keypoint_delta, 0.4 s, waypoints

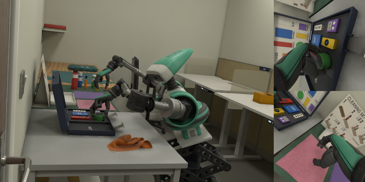R -196 401 2066, 0 100 -1, -87 0 -49, 46, tips 15 17 124, 24 78 125, 6 78 125, -10 40 65, -21 39 59. L -160 495 1692, -10 88 -47, 96 -4 -29, 50, tips 15 -14 124, 23 -80 125, 7 -77 125, -10 -43 56, -22 -41 51. Base. Camera 541, 2 19 98, 99 -12 0

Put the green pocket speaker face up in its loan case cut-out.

R457513393495500511502498484t500497500i500502500m500502500r500500501l500500501 L508516508471491488498484479t501474495i499512498m500514496r500500500l501501501 B499500500
